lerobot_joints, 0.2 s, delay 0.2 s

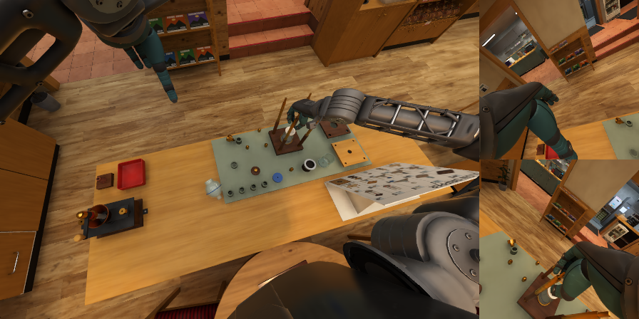R joints 88 101 -100 133 54 -56 51, 420 -409 271, -1 -1 -100, 99 -13 -1, 21, tips 15 29 124, 24 65 126, 6 65 125, -10 40 66. L joints 110 14 -77 89 73 -98 72, 531 -39 564, 0 0 -100, -100 0 0, 96, tips 15 12 123, 21 -106 124, 4 -106 125, -13 -107 122. Torso joints 497. Head -31 67. Camera 210 -30 797, 33 -20 -92, -52 -86 0
{"right_j1.pos": 88.0, "right_j2.pos": 100.6, "right_j3.pos": -99.9, "right_j4.pos": 133.2, "right_j5.pos": 53.8, "right_j6.pos": -55.5, "right_j7.pos": 51.2, "right_grip.pos": 22, "right_thumb_x.pos": 14.9, "right_thumb_y.pos": 29.2, "right_thumb_z.pos": 124.2, "right_index_x.pos": 23.8, "right_index_y.pos": 64.9, "right_index_z.pos": 125.7, "right_middle_x.pos": 6.4, "right_middle_y.pos": 65.0, "right_middle_z.pos": 124.7, "right_ring_x.pos": -10.0, "right_ring_y.pos": 40.4, "right_ring_z.pos": 66.0, "left_j1.pos": 109.5, "left_j2.pos": 14.2, "left_j3.pos": -77.0, "left_j4.pos": 89.1, "left_j5.pos": 72.8, "left_j6.pos": -98.0, "left_j7.pos": 71.8, "left_grip.pos": 100, "left_thumb_x.pos": 15.1, "left_thumb_y.pos": 12.0, "left_thumb_z.pos": 123.1, "left_index_x.pos": 21.1, "left_index_y.pos": -105.7, "left_index_z.pos": 124.2, "left_middle_x.pos": 4.0, "left_middle_y.pos": -106.2, "left_middle_z.pos": 125.3, "left_ring_x.pos": -12.5, "left_ring_y.pos": -106.9, "left_ring_z.pos": 121.6, "t1.pos": 496.9, "pan.pos": -31.0, "tilt.pos": 67.1}

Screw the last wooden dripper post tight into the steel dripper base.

{"right_j1.pos": 78.3, "right_j2.pos": 101.8, "right_j3.pos": -90.4, "right_j4.pos": 123.2, "right_j5.pos": 90.3, "right_j6.pos": -42.1, "right_j7.pos": -7.3, "right_grip.pos": 22, "right_thumb_x.pos": 14.6, "right_thumb_y.pos": 29.2, "right_thumb_z.pos": 124.2, "right_index_x.pos": 23.8, "right_index_y.pos": 64.9, "right_index_z.pos": 125.7, "right_middle_x.pos": 6.4, "right_middle_y.pos": 64.9, "right_middle_z.pos": 124.7, "right_ring_x.pos": -10.0, "right_ring_y.pos": 40.4, "right_ring_z.pos": 66.1, "left_j1.pos": 109.5, "left_j2.pos": 14.2, "left_j3.pos": -77.0, "left_j4.pos": 89.1, "left_j5.pos": 72.8, "left_j6.pos": -98.0, "left_j7.pos": 71.8, "left_grip.pos": 100, "left_thumb_x.pos": 15.1, "left_thumb_y.pos": 12.0, "left_thumb_z.pos": 123.1, "left_index_x.pos": 21.1, "left_index_y.pos": -105.7, "left_index_z.pos": 124.2, "left_middle_x.pos": 4.0, "left_middle_y.pos": -106.2, "left_middle_z.pos": 125.3, "left_ring_x.pos": -12.5, "left_ring_y.pos": -106.9, "left_ring_z.pos": 121.6, "t1.pos": 497.0, "pan.pos": -31.0, "tilt.pos": 67.1}
